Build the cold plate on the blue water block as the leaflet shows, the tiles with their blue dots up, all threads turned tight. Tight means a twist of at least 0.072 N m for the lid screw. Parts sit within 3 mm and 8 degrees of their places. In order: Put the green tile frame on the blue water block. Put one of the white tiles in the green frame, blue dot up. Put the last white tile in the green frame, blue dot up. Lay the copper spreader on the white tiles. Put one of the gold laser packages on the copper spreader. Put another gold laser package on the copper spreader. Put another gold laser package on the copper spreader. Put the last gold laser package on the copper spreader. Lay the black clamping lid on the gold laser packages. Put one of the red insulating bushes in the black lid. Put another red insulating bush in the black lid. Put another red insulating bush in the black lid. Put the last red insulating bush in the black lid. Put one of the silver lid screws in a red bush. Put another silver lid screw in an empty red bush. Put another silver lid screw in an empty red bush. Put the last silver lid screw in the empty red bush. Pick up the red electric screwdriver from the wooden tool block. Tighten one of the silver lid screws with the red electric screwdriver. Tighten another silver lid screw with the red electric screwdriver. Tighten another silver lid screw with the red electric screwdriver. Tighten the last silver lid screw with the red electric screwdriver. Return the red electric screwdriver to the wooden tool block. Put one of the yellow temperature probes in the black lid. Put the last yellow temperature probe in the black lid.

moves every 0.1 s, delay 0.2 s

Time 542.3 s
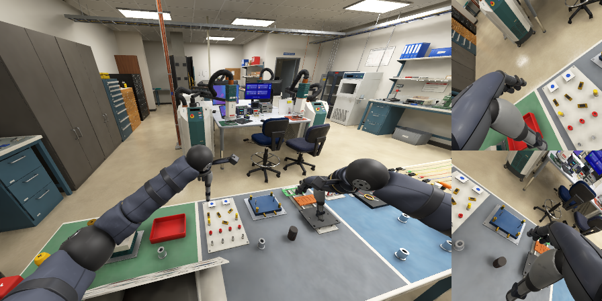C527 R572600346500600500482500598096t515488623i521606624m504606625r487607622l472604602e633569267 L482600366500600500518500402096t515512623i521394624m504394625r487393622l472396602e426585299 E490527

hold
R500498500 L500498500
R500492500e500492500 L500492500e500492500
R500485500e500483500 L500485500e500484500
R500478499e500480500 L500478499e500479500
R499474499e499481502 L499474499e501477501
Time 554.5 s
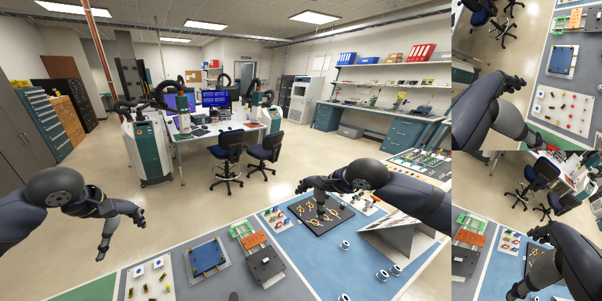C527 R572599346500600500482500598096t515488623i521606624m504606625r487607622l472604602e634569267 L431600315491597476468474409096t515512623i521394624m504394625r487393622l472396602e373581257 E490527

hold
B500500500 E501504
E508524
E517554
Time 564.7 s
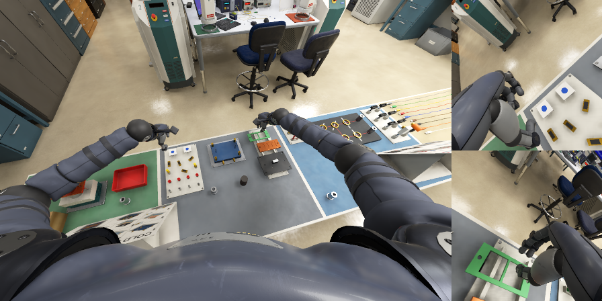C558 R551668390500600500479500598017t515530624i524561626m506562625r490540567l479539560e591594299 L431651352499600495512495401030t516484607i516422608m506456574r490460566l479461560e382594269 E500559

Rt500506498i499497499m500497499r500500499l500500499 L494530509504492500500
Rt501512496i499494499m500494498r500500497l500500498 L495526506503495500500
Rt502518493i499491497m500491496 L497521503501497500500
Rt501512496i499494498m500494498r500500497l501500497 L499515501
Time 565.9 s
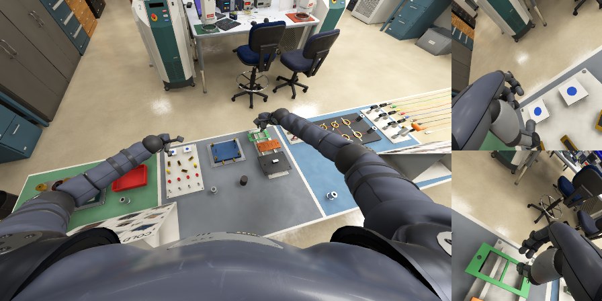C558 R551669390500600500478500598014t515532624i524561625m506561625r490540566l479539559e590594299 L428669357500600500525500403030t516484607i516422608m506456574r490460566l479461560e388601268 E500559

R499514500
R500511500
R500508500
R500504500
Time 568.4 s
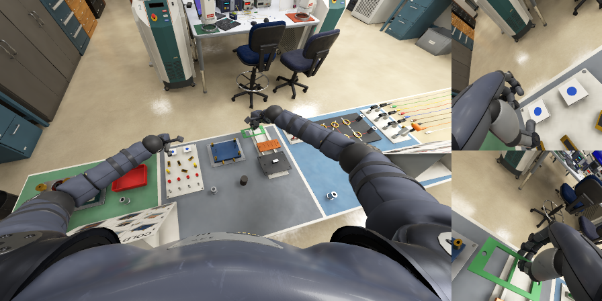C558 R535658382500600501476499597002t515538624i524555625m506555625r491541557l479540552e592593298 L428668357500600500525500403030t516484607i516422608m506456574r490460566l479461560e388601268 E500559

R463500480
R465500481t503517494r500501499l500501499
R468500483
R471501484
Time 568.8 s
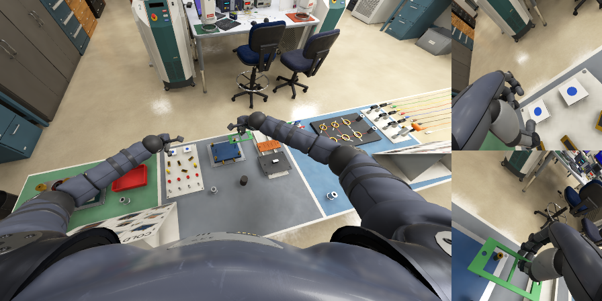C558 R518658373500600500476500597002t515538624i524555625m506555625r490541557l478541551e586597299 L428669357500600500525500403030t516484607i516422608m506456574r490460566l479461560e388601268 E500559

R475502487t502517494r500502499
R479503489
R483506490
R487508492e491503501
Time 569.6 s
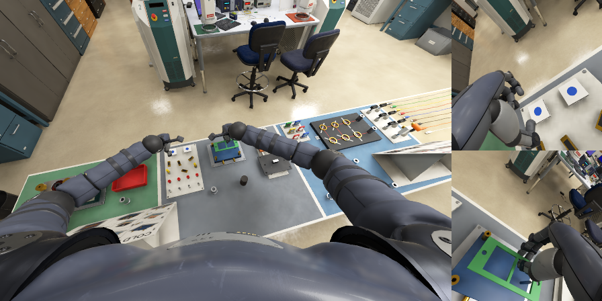C558 R503663365500600500475500597002t516538624i524555625m506555625r490543555l478542551e577602299 L428669357500600500525500403030t516484607i516422608m506456574r490460566l479461560e388601268 E500559

hold
hold
R499501501501499501500 L500500500
R499502501501499503500
R500502500
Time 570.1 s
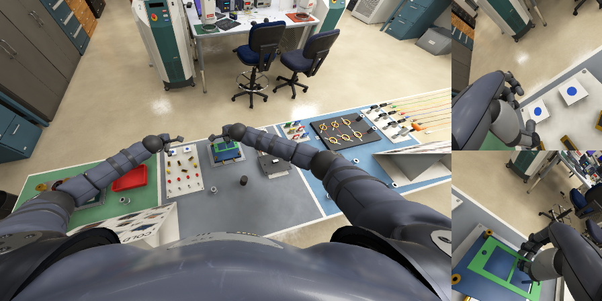C558 R503663365500600500475500597002t516538624i524555625m506555625r490543555l478542551e577602298 L428668357500600500525500403030t516484607i516422608m506456574r490460566l479461560e388601268 E500559

hold
hold
R499500500
R499501500
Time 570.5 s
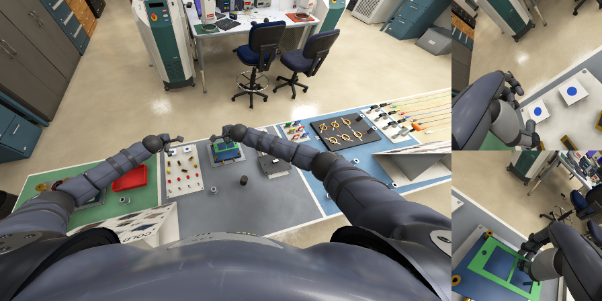C558 R503664365497600501475498597002t516538624i524555625m506555625r490543555l478542551e578602298 L428669357500600500525500403030t516484607i516422608m506456574r490460566l479461560e388601268 E500559

R499503500
R500504500
R500505500
R501506500
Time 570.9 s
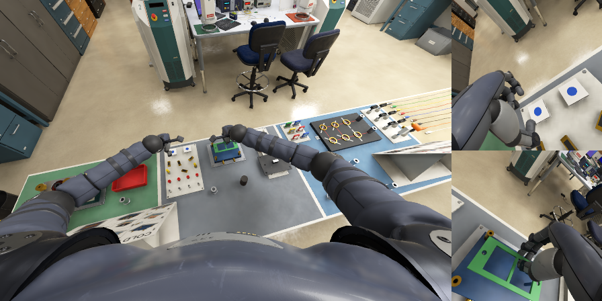C558 R502665366497600501475498597002t516538624i524555625m506555625r490543555l478542551e577603298 L428669357500600500525500403030t516484607i516422608m506456574r490460566l479461560e388601268 E500559

R500508499m499493497
R500510499
R500512500
R500511500
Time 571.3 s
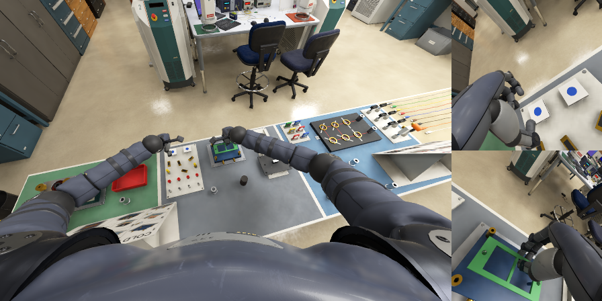C558 R502669365497600501475498597002t516538624i524555625m506555625r490543555l478542551e576604297 L428669357500600500525500403030t516484607i516422608m506456574r490460566l479461560e388601268 E500559

R500509500
R500506500
R500503500
hold
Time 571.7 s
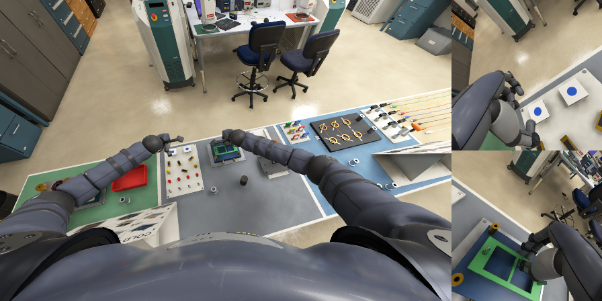C558 R502673366497600501475498597002t515538624i524555625m506555625r490543555l478542551e574605296 L428669357500600500525500403030t516484607i516422608m506456574r490460566l479461560e388601268 E500559

hold
Rt501513496i498493498m500495498
R501499500t500504498i499498499m500498499
R501498500t500499500i500501500m500501500
R500497500t500498500i500502500m500502500
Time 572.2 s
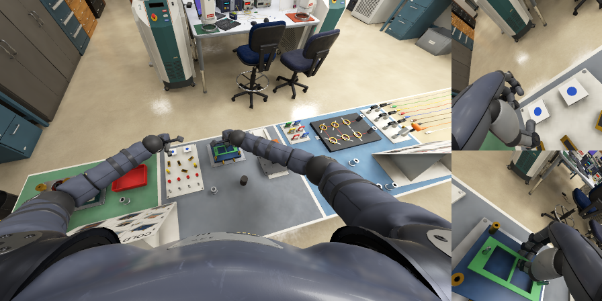C558 R502673366497600501475498597003t515537624i524556626m506556625r490543555l478542551e574605296 L428669357500600500525500403030t516484607i516422608m506456574r490460566l479461560e388601268 E500559

R500494500t500497500i500503500m500504500
R500490499t500497500i500504500m500504500
R500486500i500504500m500504500
R500483500r500499502l500499501
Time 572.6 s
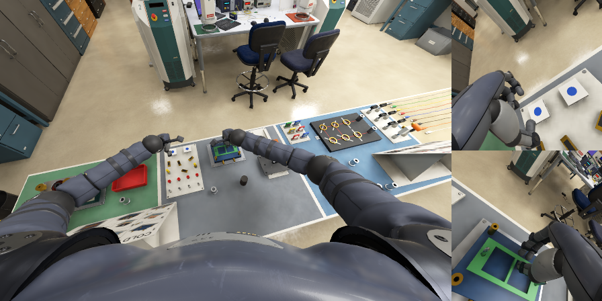C558 R503671365497600501475498597010t515534624i524558626m506559625r490543555l478542551e575605296 L428669357500600500525500403030t516484607i516422608m506456574r490460566l479461560e388601268 E500559

R500480500r500498506l501498505e507492505
R500477500r500498505l500498504e508490506
R500476500r500498507l501498506
R500479500500500500500l500499504
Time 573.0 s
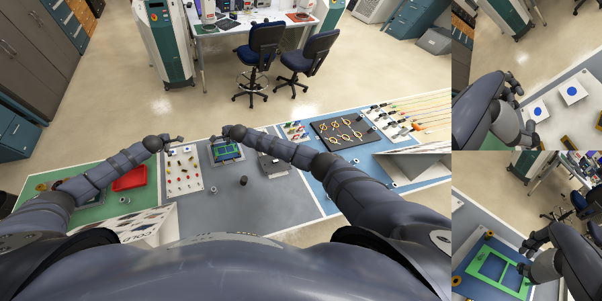C558 R502662366497600501475498597013t515533624i524561626m506561625r490541560l479540554e578602298 L428669357500600500525500403030t516484607i516422608m506456574r490460566l479461560e388601268 E500559

R500487500r500499505l500500504
Rr500500502l500500502
hold
hold
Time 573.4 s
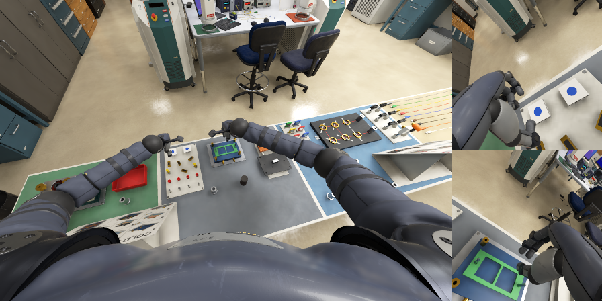C558 R502656366497600501475498597014t515533624i524561626m506561625r490540566l478539559e579600299 L428668357500600500525500403030t516484607i516422608m506456574r490460566l479461560e388601268 E500559

Rt500492500i500508500m500508500 L500506501
Rt500489500i500511500m500511500r500500501 L500513501
L501516500
L501516501
L500515501
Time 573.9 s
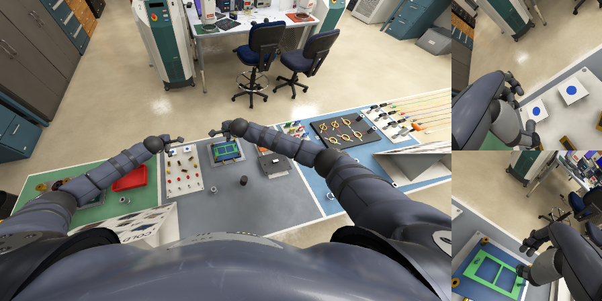C558 R502656366497600501475498597029t515525625i524569626m506570625r490540566l479539559e579600299 L428672357500600500525500403030t516484607i516422608m506456574r490460566l479461560e390603269 E500559

L500513500
L500510499
L500507500
L500504500
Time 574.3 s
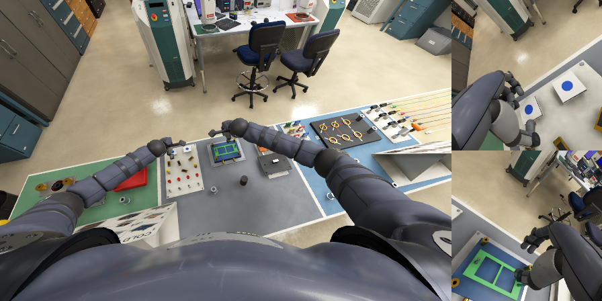C558 R502656366497600501475498597035t515522624i524572626m506572625r490540566l479539559e579600299 L428678357500600500525500403030t516484607i516422608m506456574r490460566l479461560e392605268 E500559

hold
hold
hold
Rt500494500i500505500m500505500 Lt500495500i500505500
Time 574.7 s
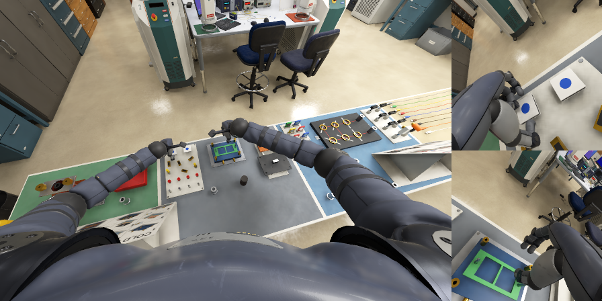C558 R502656366497600501475498597035t515522624i524572626m506572625r490540566l479539559e579600299 L428680357500600500525500403030t516484607i516422608m506456574r490460566l479461560e393606268 E500559

hold
Rt500495500 L500500500i501505500
Lt501497500i501505500
hold
Lt500502500i500501500
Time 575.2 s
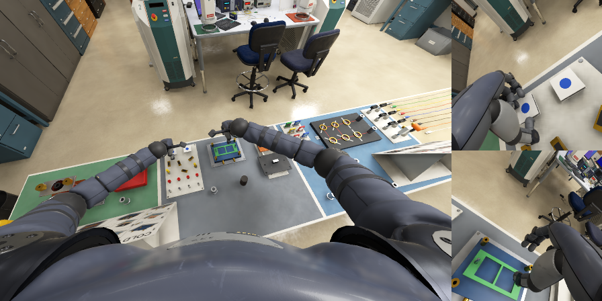C558 R502656366497600501475498597046t515516624i524577626m506577625r490540566l479539559e579600299 L428680357500600500525500403022t517479607i517428608m506456574r490460566l479461560e393606269 E500559

Lt500498499i500503499m500500499r500500499l500500499
Lm500500497r500500497l500500497
R505500500 Li500504499
R513500501 L500499500t501496499i501505499m500500497r500500497
R522501501 L500496500t500495499m500500497r500499498l500499498
R529501501 L500491500i501506498m500500497r500499498
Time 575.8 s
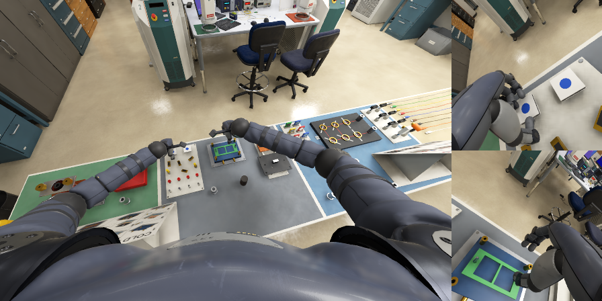C558 R505656366497600501475498597046t515516624i524577626m506577625r490540566l479539559e581600299 L428680357500600500525500403022t517479607i517429608m506456571r490460563l479461557e393606269 E500559

R536501502 L501481500t500494498i501507498m500500497r500499497l501499498
R543501503e531490491 L503468500e489487503
R548501503500500499500e533487489 L514463500t500492497i501508497m500500497r499500497l500499498
R551501503e533487487 L530468501
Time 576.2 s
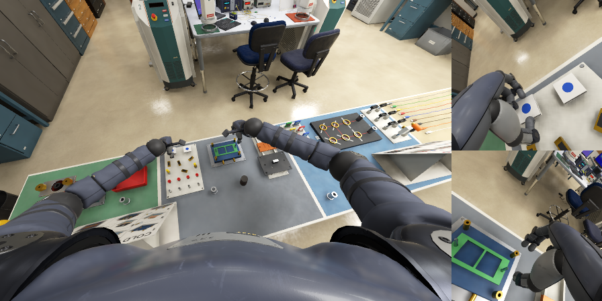C558 R520657366497600501475498597046t515516624i524577626m506577625r490540566l479539559e593597295 L429672357500600500525500403022t517479607i517429608m506456568r490459560l479460555e390603269 E500559

R553502503 L544480502499501500500t500491497i501510496m500500497r500499498l500500498
R554503503499500500500 L550491503m500499498r500499498l500499498
R552503503499500499500 L553498503499500500500
R549502503 L553500503
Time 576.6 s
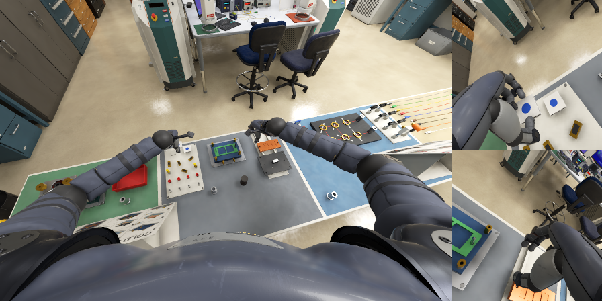C558 R543658368498600501475499597046t515516624i524577626m506577625r490540566l479539559e607592288 L446662358500600499524499403022t517479607i517429608m506456564r490458558l478459552e396605275 E500559

R545501503 L552500503499500500500e537511520
R541502502 L552500503m500500499r500499499e538508520
R535504502 L552500503499500500500e540507518
R529506502499501499500 L551500502e541506516
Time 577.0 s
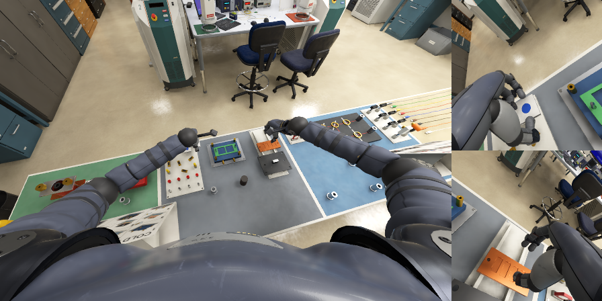C558 R563659369499600501475499597046t515516624i524577626m506577625r490540566l479539559e615587283 L469662359500600498525498403022t517479607i517429608m506455564r490458557l478458552e413611283 E500559

R521509501 L549500502e540504514
R511512500 L546500502e539501512
R504511500 L541501502499500499500
R501505500 L537503502
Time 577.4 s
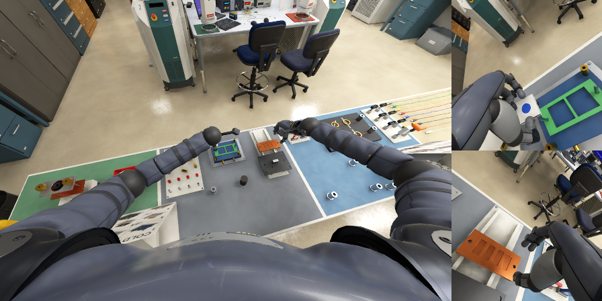C558 R573663369500600500475500597046t515516624i524577626m506577625r490540566l479539559e617586281 L490662360500600497525497403022t517479607i517429608m506455563r490457556l478458551e430612289 E500559

L532507501
L525513501
L516517501
L508518500500500500500
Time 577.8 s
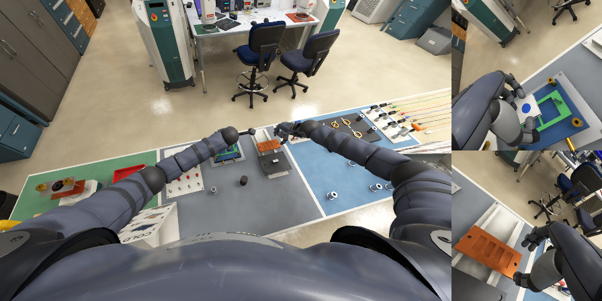C558 R573664369500600500475500597046t515516624i524577626m506577625r490540566l479539559e617586281 L504666361501600496525496403022t517479607i517429608m506455563r490457556l478458551e444612291 E500559

L503517499
L501514499
L500509500
hold
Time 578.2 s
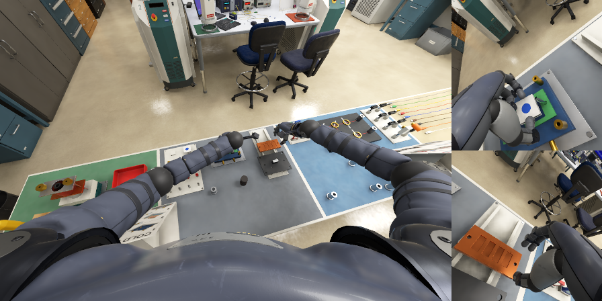C558 R573664369500600500475500597046t515516624i524577626m506577625r490540566l479539559e617586281 L507673361501600496525496403022t517479607i517429608m506455563r490457556l478458551e448613290 E500559

L500500500
hold
hold
Rt500493500i500507500m500507500 L499499499501500497500
Rt500492500i500509500m500509500 L498500499502501494500
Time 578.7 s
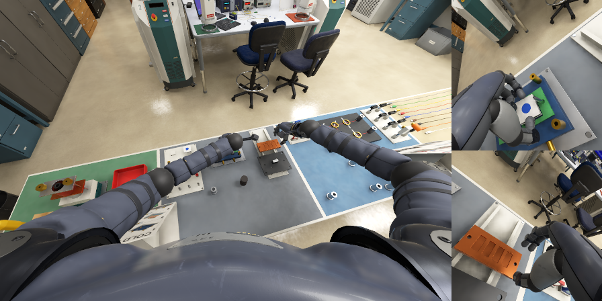C558 R573664369500600500475500597046t515516624i524577626m506577625r490540566l479539559e617586281 L507674361501600496525496403022t517479607i517429608m506455563r490457556l478458551e448613290 E500559

L497500498502501493500
L498500498502501493500
Rm500501500 L499501499501500495500
L500502499
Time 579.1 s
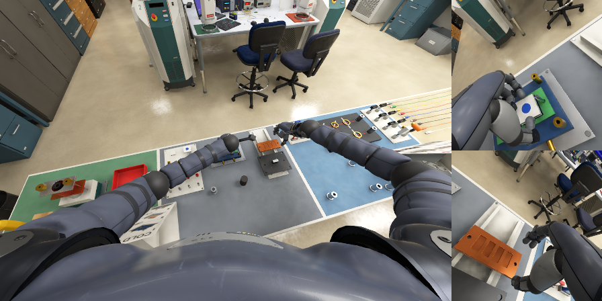C558 R573664369500600500475500597062t515509624i524586626m506586625r490540566l479539559e617586281 L507674360510599499523497403022t517479607i517429608m506455563r490457556l478458551e443615287 E500559

L500502499
L500503500e499499502
L501502502e500498504
L501500503501500500500e502498503
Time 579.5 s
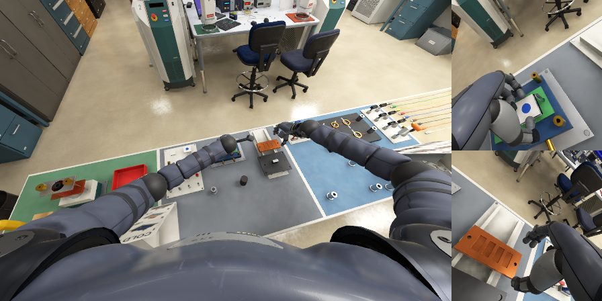C558 R573664369500600500475500597063t515508624i524586626m506586625r490540566l479539559e617586281 L507675360512599499523496403022t517479607i517429608m506455563r490457556l478458551e442615287 E500559

L501500501502500500500
L500501500503500499500
L499502499503500499500
L499503498503500499500
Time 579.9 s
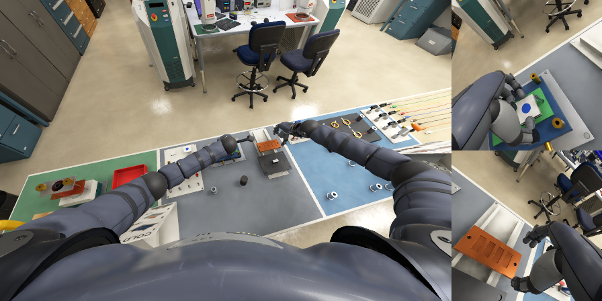C558 R573664369500600500475500597063t515508624i524586626m506586625r490540566l479539559e617586281 L507676361513599502523499403022t517479607i517429608m506455563r490457556l478458551e442615287 E500559

hold
hold
hold
Lt499493498i501508497
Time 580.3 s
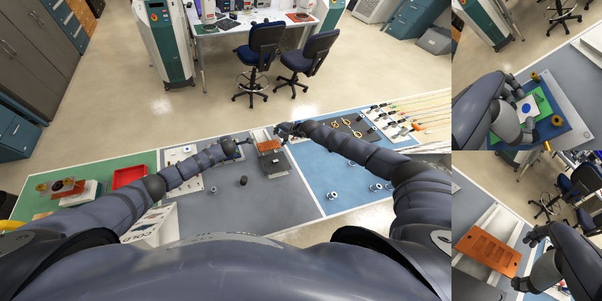C558 R573664369500600500475500597063t515508624i524586626m506586625r490540566l479539559e617586281 L507677360514599504523501403022t517479607i517429608m506455563r490457556l478458551e441616286 E500559

Lt500498499i501503499
L500498500t500501500i500499500
L500497500t500503500i500498500
L500493500t499504500i499496500
L498487500t499505501i499493500m500501503r500501502l500501501
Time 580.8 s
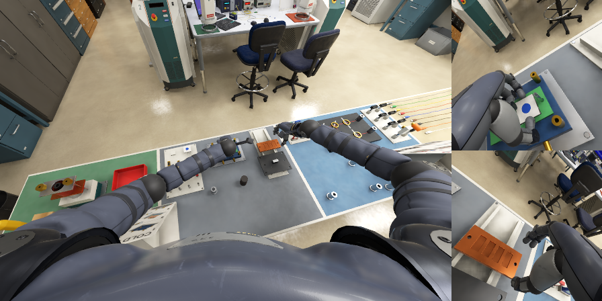C558 R573664369500600500475500597063t515508624i524586626m506586625r490540566l479539559e617586281 L507676360514599504523501403022t517479607i517429608m506455563r490457556l478458551e441616286 E500559

L493477500t499503500m500500506r500500504l501503503
L484470500500500501500m500500506r500501504l500501503
L468477501499500503500i500499499m500500506r500502506l501501506
L455488501498500503500m500500505r500502505l501501505e464494499
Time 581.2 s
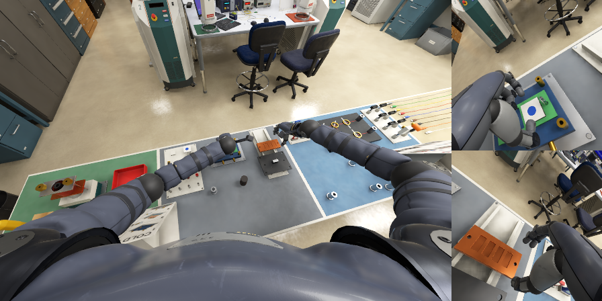C558 R573664369500600500475500597063t515508624i524586626m506586625r490540566l479539559e616586281 L505668361513599504524501403030t516484607i516422608m506456567r490458559l478460553e436615287 E500559

L449496501498500503500m500501505r500501504l501501504e461494496
L448499501499500503500r500500502e463494493
L449501501499499503500r500500502l500500501e465493491
L450500501499499504500e467491491
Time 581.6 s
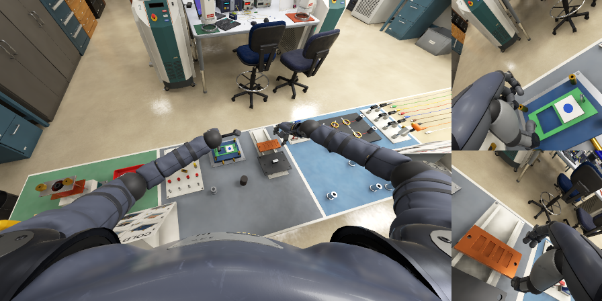C558 R573664369500600500475500597063t515508624i524586626m506586625r490540566l479539559e617586281 L485663361509600503524501403030t516484607i516422607m506456573r490460564l479461559e420613285 E500559

R500500500 L451500501499499504500e469490491
L454500501499500503500
L458503502499500502500
L464506501499499502500
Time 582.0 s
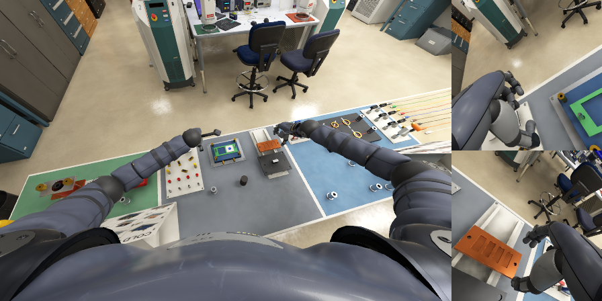C558 R573664369500600500475500597063t515508624i524586626m506586625r490540566l479539559e617586281 L463664362503600502525501403030t516484607i516422607m506457574r490460566l479461559e406609281 E500559

L473511500499499502500
L482516500
L491517500500500501500
L497515500
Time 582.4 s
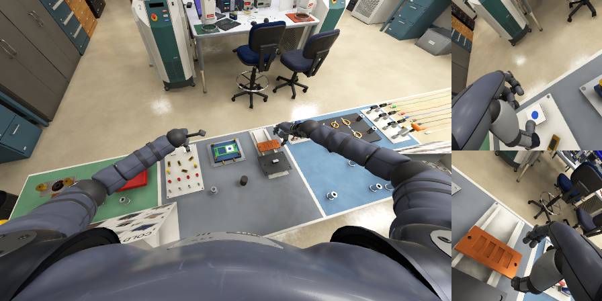C558 R573664369500600500475500597063t515508624i524586626m506586625r490540566l479539559e617586281 L449667362501600500525500403030t516484607i516422607m506457574r490460566l479461559e401607278 E500559

L500509500
hold
hold
hold
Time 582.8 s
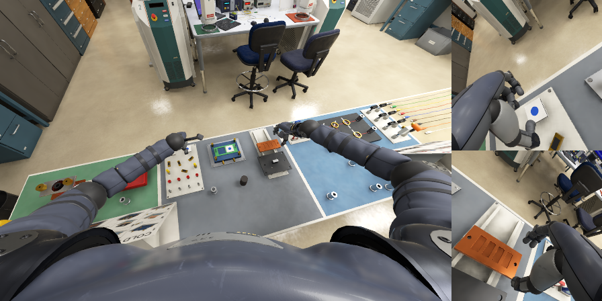C558 R573664369500600500475500597063t515508624i524586626m506586625r490540566l479539559e617586281 L447673362500600500525500403030t516484607i516422607m506457574r490460566l479461559e402608277 E500559

L501506500
L501512500
L500514499500501500500
L500512499
L500510500e502501502
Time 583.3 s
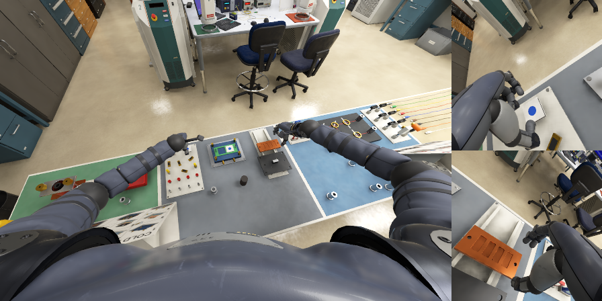C558 R573664369500600500475500597063t515508624i524586626m506586625r490540566l479539559e617586281 L447676362500600500525500403030t516484607i516422607m506457574r490460566l479461559e403610277 E500559

L500507500
L500504500
hold
hold
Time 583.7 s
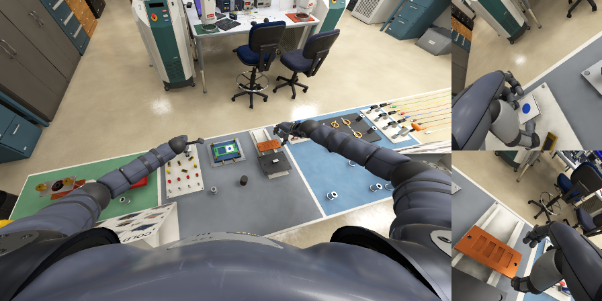C558 R573664369500600500475500597063t515508624i524586626m506586625r490540566l479539559e617586281 L447680362500600500524500403030t516484607i516422607m506457574r490460566l479461559e404610277 E500559

hold
Lt501495499i501505500
hold
hold
Lt500496500i500505500
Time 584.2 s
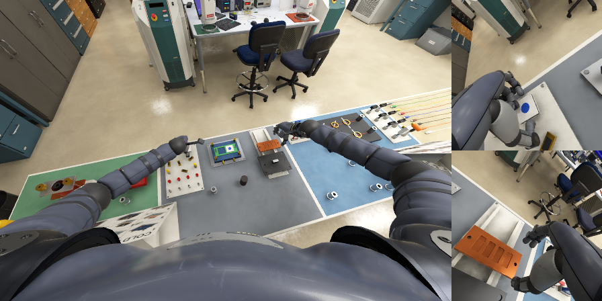C558 R573664369500600500475500597063t515508624i524586626m506586625r490540566l479539559e617586281 L448680362500600500524500403025t516481606i517425607m506457574r490460566l479461559e404610277 E500559

Lt500497500
hold
Lt500501500i500501500
Lt500499499i501504499m500500498r500500498l500500498
L500499500m500500497r500500497
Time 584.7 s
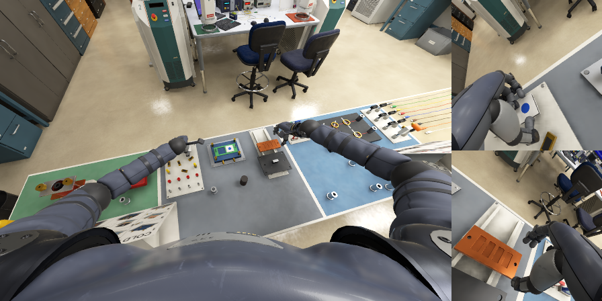C558 R573664369500600500475500597063t515508624i524586626m506586625r490540566l479539559e617586281 L448680362500600500524500403021t516479607i517428608m506457574r490460566l479461559e404610277 E500559

Lt501496499i501505499m500500497l501500497
L500496500t500495499m500500497r500500497
L500491500i500506498m500500497r500500497l501499498
L500481500t500494498i501507498m500500497l500499498
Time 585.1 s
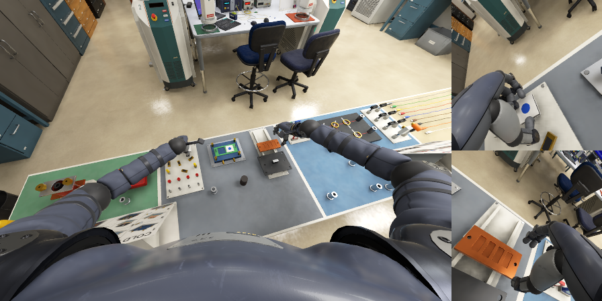C558 R573664369500600500475500597063t515508624i524586626m506586625r490540566l479539559e617586281 L448680362500600500524500403022t517479607i517429608m506457571r490460563l479461557e404610277 E500559

L501468500t500493498m500500497r500499497l500500498
L508461499499500500500t500492497i501508497m500500497l500500498
L520460498e501492512
L534469497499500500500t500491497i501510496m500500497r500499498l500499498
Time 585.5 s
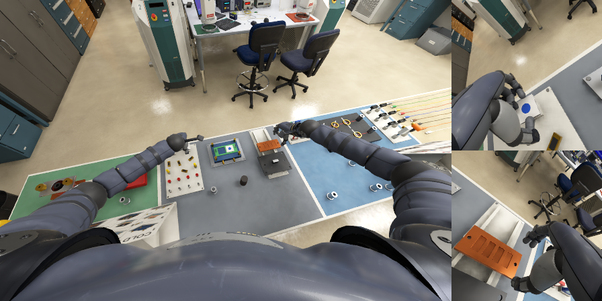C558 R573664369500600500475500597063t515508624i524586626m506586625r490540566l479539559e617586281 L448669362500600500525500403021t517479607i517429608m506457568r490459560l479460555e401607278 E500559

L545484497498500500500
L550495496
L551499496499500500500m500499498r499499498l500499499
L549500496499500500500e535506514
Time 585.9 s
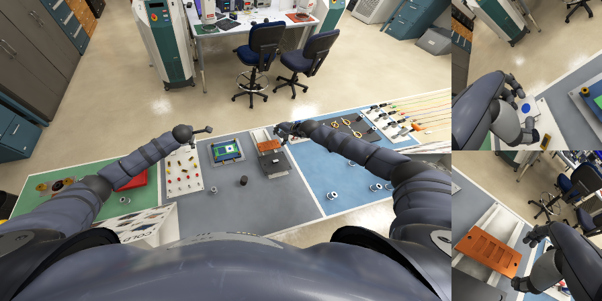C558 R573664369500600500475500597063t515508624i524586626m506586625r490540566l479539559e617586281 L464658361500600498525498403021t517479607i517429608m506457564r490458558l479459552e411609284 E500559

L545500496e533504513
L540503496499500500500e531504509
L535509496499500499500
L527515498
